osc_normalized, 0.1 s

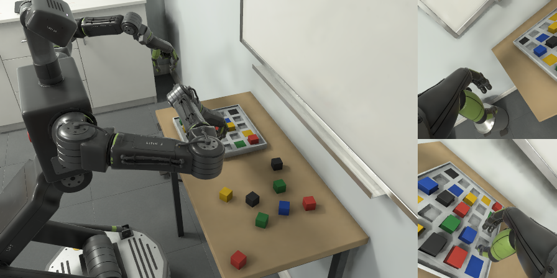R 472 -47 820, 0 0 -100, 100 -7 0, 34, tips 14 22 124, 24 71 125, 7 71 125, -10 43 57, -22 41 51. L 442 340 912, 0 0 -100, -100 9 0, 37, tips 15 -21 124, 23 -73 125, 6 -73 125, -10 -41 66, -21 -39 59. Base. Camera 45 -1077 1669, 30 74 -61, 92 -40 -3

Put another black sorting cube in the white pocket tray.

[0.004, -0.134, 0.014, -0.001, -0.001, 0.041, 0.28, 0.000, 0.000, 0.000, 0.000, 0.000, 0.000, 0.000, 0.000, 0.000, 0.000, -0.004, 0.010, 0.002, -0.001, 0.008, 0.000, 0.000, 0.000, 0.000, 0.000, 0.000, 0.23, 0.000, 0.000, 0.000, 0.000, 0.000, 0.000, 0.000, 0.000, 0.000, 0.000, 0.000, 0.000, 0.000, 0.000, 0.000, 0.000, 0.000, 0.000]
